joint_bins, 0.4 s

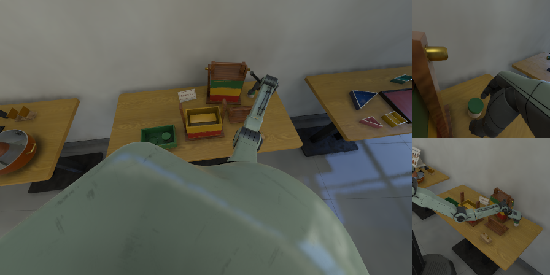R joints -17 43 57 6 -58 29, 830 300 841, 3 43 -90, 100 -8 -1, 38, tips 19 17 149, 19 96 150, 8 52 89, -14 48 80. Torso joints 568. Head 43 63. Camera 77 43 1528, 34 31 -89, 68 -73 0

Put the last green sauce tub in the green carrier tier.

127 150 77 125 158 137 84 128 128 128 128 128 128 128 128 128 128 128 128 128 128 128
